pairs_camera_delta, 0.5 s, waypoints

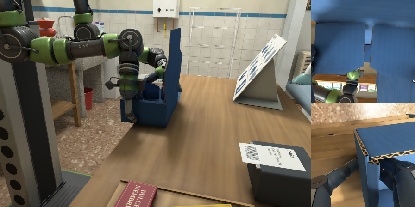R -66 44 750, 11 87 49, 24 -50 83, 6, tips 0 -13 143, 12 11 144, -12 10 145. L 12 -61 936, -25 71 -66, 96 11 -25, 126, tips 0 90 136, 12 -78 145, -12 -79 143. Base. Camera 1206, 3 -93 -37

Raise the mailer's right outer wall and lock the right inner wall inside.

R: position x=+0 y=+6 z=+2 rotation rx=-6.0 ry=-0.7 rz=+1.1 grip=-6 thumb thumb_x=+0 thumb_y=+16 thumb_z=-6 index index_x=+0 index_y=-14 index_z=-6 middle middle_x=+0 middle_y=-18 middle_z=-8 | L: position x=+0 y=+0 z=+0 rotation rx=+0.4 ry=+0.0 rz=+0.0 thumb thumb_x=+0 thumb_y=-24 thumb_z=+11 index index_x=+0 index_y=+39 index_z=+9 middle middle_x=+0 middle_y=+6 middle_z=+3 | base forward=+0 left=+0 turn_left=+0.0
